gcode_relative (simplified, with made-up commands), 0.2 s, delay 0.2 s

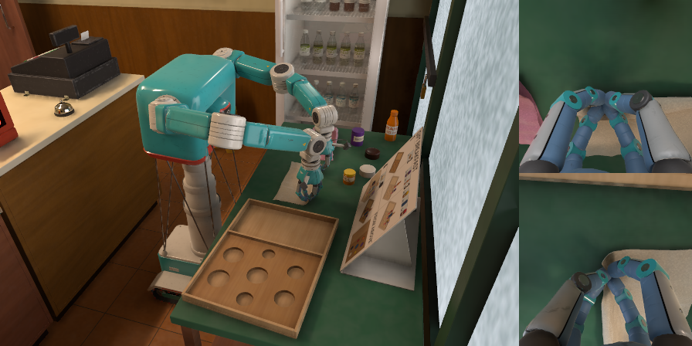R 535 -243 20, 0 -1 -100, -68 73 -1, 0, tips 0 0 123, 12 0 119, 0 12 123, -11 0 119. L 542 -50 21, -1 0 -100, 69 -73 -1, 3, tips 0 7 122, 8 0 122, 0 -10 121, -4 0 122. Base. Camera 710 -1319 841, -26 79 -55, 96 29 -3

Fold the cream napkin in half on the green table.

T1 G91 G1 X0.0 Y0.0 Z0.0 A0.0 B0.0 C0.0 S34.2
T1 M100 (thumb) 0.0 -8.7 -0.3
T1 M100 (index) 3.5 0.0 1.3
T1 M100 (middle) 0.0 5.4 1.5
T1 M100 (ring) -3.1 0.0 1.2
T2 G91 G1 X0.0 Y0.0 Z0.0 A0.0 B0.0 C0.0 S32.3
T2 M100 (thumb) 0.0 3.8 1.0
T2 M100 (index) 5.3 0.0 1.3
T2 M100 (middle) 0.0 -5.3 1.5
T2 M100 (ring) -6.0 0.0 1.2
